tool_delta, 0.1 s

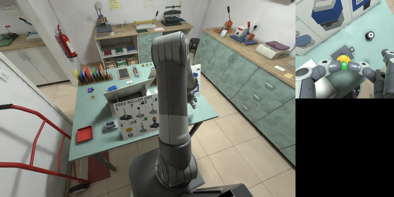R 292 741 596, 15 96 25, 93 -5 -36, 12, tips 0 -19 157, 30 99 175, 0 15 160, -30 96 176. Base. Head -20 50. Camera 865, 0 76 64, 100 0 0

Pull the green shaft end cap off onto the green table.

R504500491500500500488t500510495i500498501m500485492r500499500 B500500500 E500500
